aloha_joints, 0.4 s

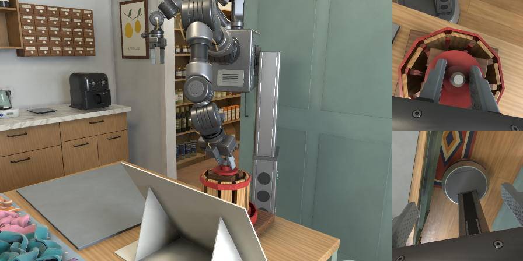R joints 148 -5 -132 100 -31 49 -160, 448 -9 521, 0 0 -100, 0 -100 0, 110. L joints 1 109 -96 95 -13 45 -32, -35 624 213, -21 -53 -83, -93 37 0, 31. Torso joints 909. Base. Camera -219 1647 563, 26 -94 -22, -96 -27 0
[0.011, 1.910, -1.683, 1.658, -0.221, 0.792, -0.561, 0.28, 2.588, -0.095, -2.308, 1.753, -0.537, 0.864, -2.786, 1.00, 0.909, 0.000, 0.000, 0.000]

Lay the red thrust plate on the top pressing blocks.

[0.014, 1.902, -1.688, 1.652, -0.217, 0.791, -0.560, 0.00, 2.588, -0.095, -2.308, 1.753, -0.537, 0.864, -2.785, 1.00, 0.909, 0.000, 0.000, 0.000]
